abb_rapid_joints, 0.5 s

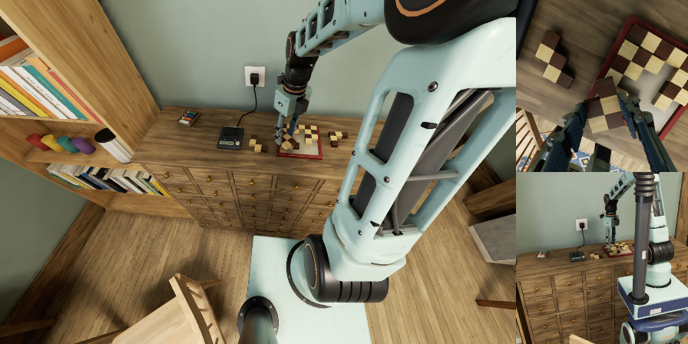R joints -6 16 6 109 -1 55 -30, 457 88 85, -1 1 -100, 68 -73 -1, 50. Torso joints 425. Base. Head 6 57. Camera -11 142 547, 54 5 -84, 10 -100 0
MoveAbsJ [-5.5,15.7,6.5,109.1,-1.1,55.5,-30.5], vmax, fine, tool0;
g_MoveTo 49.9;
Set_torso [424.8];
Set_base [0.0,0.0,0.0];
Set_head [5.7,57.2];

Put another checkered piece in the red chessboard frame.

MoveAbsJ [-0.1,18.4,-4.0,108.6,1.8,54.2,-7.2], vmax, fine, tool0;
g_MoveTo 40.2;
Set_base [-0.1,0.0,0.0];
